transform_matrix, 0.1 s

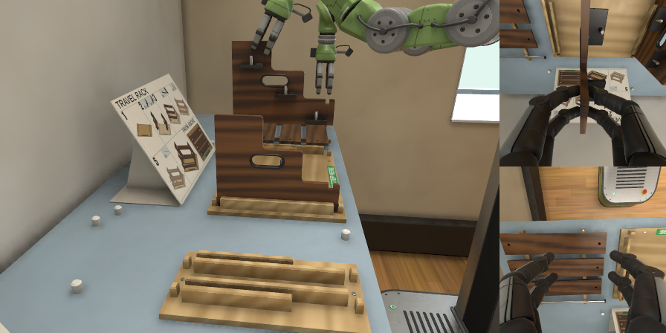R 424 -398 206, 0 0 -100, 0 100 0, 82, tips 18 -49 147, 18 49 147, -18 49 147, -18 -49 147. L 618 -105 362, 41 1 -91, 1 100 1, 4, tips 18 11 145, 18 -9 144, -18 -8 144, -18 11 144. Base. Camera 515 979 458, 11 -92 -38, -99 -12 0
right matrix: -1.000 0.004 0.003 0.424 0.004 1.000 0.000 -0.398 -0.003 0.000 -1.000 0.206; gripper: 0.082; thumb: 0.018 -0.049 0.147; index: 0.018 0.049 0.147; middle: -0.018 0.049 0.147; ring: -0.018 -0.049 0.147
left matrix: -0.912 0.007 0.410 0.618 0.010 1.000 0.006 -0.105 -0.410 0.009 -0.912 0.362; gripper: 0.004; thumb: 0.018 0.011 0.145; index: 0.018 -0.009 0.144; middle: -0.018 -0.008 0.144; ring: -0.018 0.011 0.144
base: 0.000 0.000 0.000

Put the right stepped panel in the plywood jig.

right matrix: -1.000 0.004 0.003 0.423 0.004 1.000 0.000 -0.398 -0.003 0.000 -1.000 0.206
left matrix: -0.913 0.009 0.407 0.618 0.008 1.000 -0.002 -0.150 -0.407 0.002 -0.913 0.333; gripper: 0.000; thumb: 0.018 -0.017 0.128; index: 0.018 0.029 0.117; middle: -0.018 0.029 0.117; ring: -0.018 -0.027 0.118
